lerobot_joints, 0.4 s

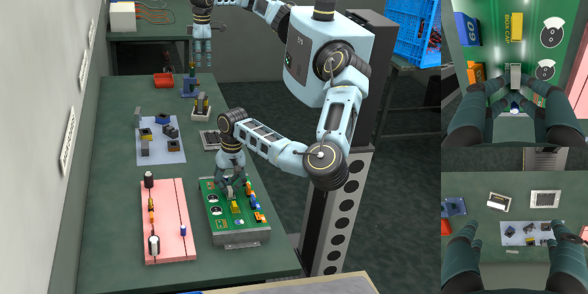R joints 116 85 -104 127 -81 98 133, 359 -324 277, 0 0 -100, 0 100 0, 112, tips 19 -66 131, 19 66 131, -19 66 131, -19 -66 131. L joints 34 53 -61 124 -127 92 63, 348 182 58, 1 1 -100, 100 1 1, 7, tips 19 13 129, 19 -10 130, -19 -6 130, -19 4 130. Torso joints 746. Base. Camera 596 1181 826, -18 -83 -52, -98 19 4
{"right_j1.pos": 116.1, "right_j2.pos": 84.6, "right_j3.pos": -104.1, "right_j4.pos": 127.2, "right_j5.pos": -80.7, "right_j6.pos": 98.0, "right_j7.pos": 133.0, "right_grip.pos": 100, "right_thumb_x.pos": 18.6, "right_thumb_y.pos": -65.9, "right_thumb_z.pos": 131.2, "right_index_x.pos": 18.6, "right_index_y.pos": 65.7, "right_index_z.pos": 131.2, "right_middle_x.pos": -18.6, "right_middle_y.pos": 65.7, "right_middle_z.pos": 131.2, "right_ring_x.pos": -18.6, "right_ring_y.pos": -65.7, "right_ring_z.pos": 131.2, "left_j1.pos": 33.9, "left_j2.pos": 52.9, "left_j3.pos": -61.3, "left_j4.pos": 124.1, "left_j5.pos": -126.8, "left_j6.pos": 91.7, "left_j7.pos": 63.0, "left_grip.pos": 6, "left_thumb_x.pos": 18.5, "left_thumb_y.pos": 13.1, "left_thumb_z.pos": 129.0, "left_index_x.pos": 18.6, "left_index_y.pos": -10.3, "left_index_z.pos": 130.1, "left_middle_x.pos": -18.6, "left_middle_y.pos": -5.9, "left_middle_z.pos": 130.1, "left_ring_x.pos": -18.6, "left_ring_y.pos": 4.0, "left_ring_z.pos": 130.3, "t1.pos": 745.6, "forward.pos": 0.0, "left.pos": 0.0, "turn_left.pos": 0.0}

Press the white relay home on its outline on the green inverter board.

{"right_j1.pos": 116.2, "right_j2.pos": 84.2, "right_j3.pos": -104.1, "right_j4.pos": 126.9, "right_j5.pos": -80.6, "right_j6.pos": 98.1, "right_j7.pos": 133.0, "right_grip.pos": 100, "right_thumb_x.pos": 18.6, "right_thumb_y.pos": -65.8, "right_thumb_z.pos": 131.2, "right_index_x.pos": 18.6, "right_index_y.pos": 65.7, "right_index_z.pos": 131.2, "right_middle_x.pos": -18.6, "right_middle_y.pos": 65.7, "right_middle_z.pos": 131.2, "right_ring_x.pos": -18.6, "right_ring_y.pos": -65.7, "right_ring_z.pos": 131.2, "left_j1.pos": 33.2, "left_j2.pos": 53.0, "left_j3.pos": -61.5, "left_j4.pos": 123.0, "left_j5.pos": -126.9, "left_j6.pos": 90.1, "left_j7.pos": 62.3, "left_grip.pos": 0, "left_thumb_x.pos": 18.6, "left_thumb_y.pos": -4.1, "left_thumb_z.pos": 121.7, "left_index_x.pos": 18.6, "left_index_y.pos": 17.4, "left_index_z.pos": 114.2, "left_middle_x.pos": -18.6, "left_middle_y.pos": 19.6, "left_middle_z.pos": 113.2, "left_ring_x.pos": -18.6, "left_ring_y.pos": -22.4, "left_ring_z.pos": 112.4, "t1.pos": 744.7, "forward.pos": -0.2, "left.pos": 0.2, "turn_left.pos": 0.0}
